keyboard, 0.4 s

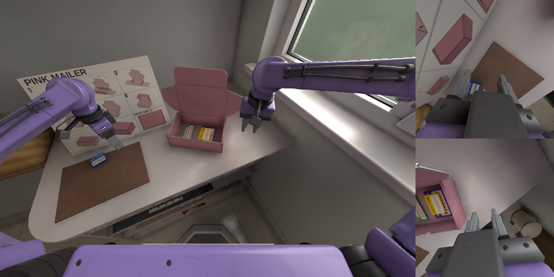R 154 378 351, 2 100 8, 99 0 -17, 30. L -361 426 325, 0 100 0, 77 0 -64, 61. Base. Head 0 52. Camera 499, 0 78 62, 100 0 0

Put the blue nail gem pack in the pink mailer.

L> a46 f9 s31 e5
